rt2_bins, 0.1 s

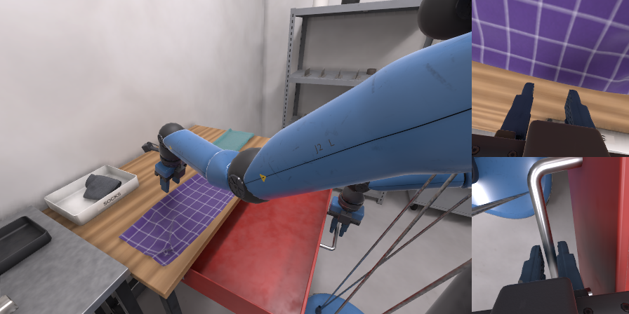R 167 -203 752, 9 0 -100, 100 0 9, 20. L 715 0 911, 36 -9 -93, 5 100 -7, 42. Base. Camera 212 407 1361, 43 -75 -50, -88 -48 -4

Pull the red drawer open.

0 128 128 128 128 129 128 177 128 128 128 128 128 128 142 128 128 128
